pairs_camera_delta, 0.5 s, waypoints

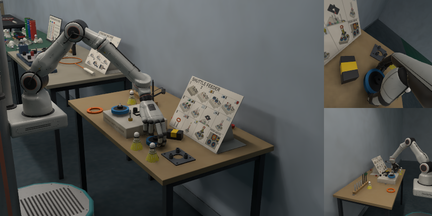R -29 154 2043, -1 94 34, 40 32 -86, 92, tips 22 11 177, 34 123 178, 9 124 178, -14 58 85, -30 58 76. Base. Camera 875, 0 -94 -35

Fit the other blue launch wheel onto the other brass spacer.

position x=-29 y=-70 z=+10 rotation rx=+0.0 ry=+8.0 rz=+2.8 grip=-15 thumb thumb_x=+1 thumb_y=+20 thumb_z=-1 index index_x=+0 index_y=-10 index_z=+0 middle middle_x=+0 middle_y=-11 middle_z=-1 ring ring_x=-1 ring_y=+2 ring_z=-5 little little_x=+0 little_y=+1 little_z=-4 | base forward=+0 left=+0 turn_left=+0.0
